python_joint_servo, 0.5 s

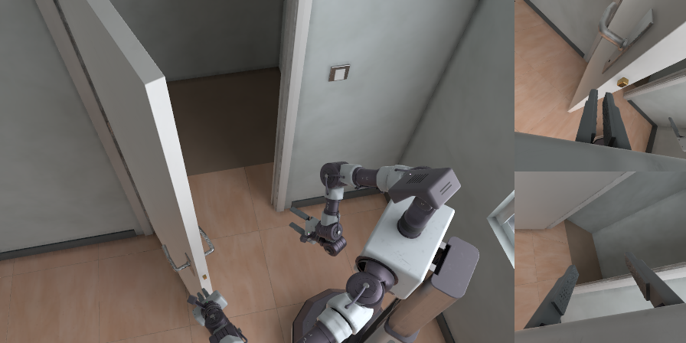R joints 56 8 -141 94 -27 -113 -84, 457 -125 868, 95 -17 -25, 20 -24 95, 81. L joints 82 76 -122 101 -2 0 -83, 548 377 1000, 67 -38 -64, -30 -92 24, 11. Torso joints 866. Camera 123 698 2555, 29 -46 -84, -84 -55 1
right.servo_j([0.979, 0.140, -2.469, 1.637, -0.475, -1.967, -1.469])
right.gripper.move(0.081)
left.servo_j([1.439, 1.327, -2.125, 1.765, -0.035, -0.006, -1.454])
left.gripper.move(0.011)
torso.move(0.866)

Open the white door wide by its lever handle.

right.servo_j([0.984, 0.145, -2.463, 1.648, -0.476, -1.970, -1.475])
left.servo_j([1.408, 1.160, -2.135, 2.087, -0.009, -0.608, -1.436])
left.gripper.move(0.000)
torso.move(0.864)
